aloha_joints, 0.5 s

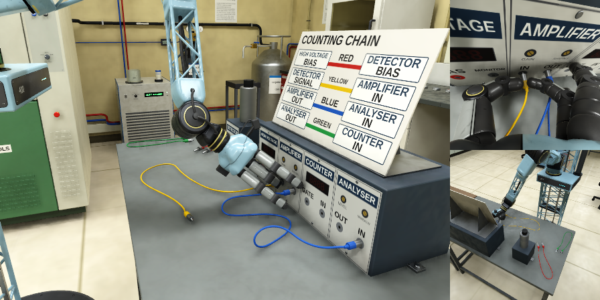R joints -8 63 -29 118 -13 -52 111, 773 -201 55, 77 -17 -61, -10 -98 15, 5, tips 0 -15 156, 30 94 176, 0 13 162, -30 95 176. Torso joints 654. Camera 442 -917 418, 24 91 -33, 97 -26 0
[-0.146, 1.097, -0.501, 2.067, -0.228, -0.908, 1.944, 0.03, 0.000, -0.015, 0.156, 0.030, 0.094, 0.176, 0.000, 0.013, 0.162, -0.030, 0.095, 0.176, 0.654]

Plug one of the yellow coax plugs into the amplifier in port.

[-0.129, 1.117, -0.509, 2.114, -0.240, -1.044, 1.928, 0.06, 0.000, -0.017, 0.155, 0.030, 0.094, 0.176, 0.000, 0.015, 0.163, -0.030, 0.095, 0.176, 0.654]
